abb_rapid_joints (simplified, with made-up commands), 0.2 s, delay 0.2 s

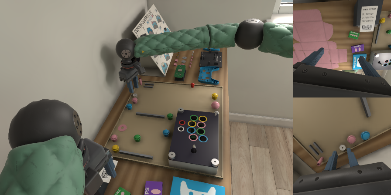R joints 88 20 -88 56 -93 89 -142, 1028 -122 860, 0 0 -100, 3 100 0, 31. L joints 106 62 -93 105 100 -99 43, 741 394 1043, 0 0 -100, 0 -100 0, 110. Torso joints 548. Base. Camera 514 461 1447, 46 -61 -65, -84 -52 -11
T_ROB_R: MoveAbsJ [88.0,19.6,-88.1,55.9,-92.7,89.4,-141.9], v10, fine, tool0;
T_ROB_R: g_MoveTo 30.7;
T_ROB_L: MoveAbsJ [106.4,62.0,-93.1,104.8,100.0,-98.6,43.4], v10, fine, tool0;
T_ROB_L: g_MoveTo 110.0;
Set_torso [547.7];
Set_base [0.0,0.0,0.0];

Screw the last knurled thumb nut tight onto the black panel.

T_ROB_R: MoveAbsJ [87.6,19.5,-88.2,55.8,-92.9,88.9,-141.8], v30, fine, tool0;
Set_base [0.1,0.1,0.0];
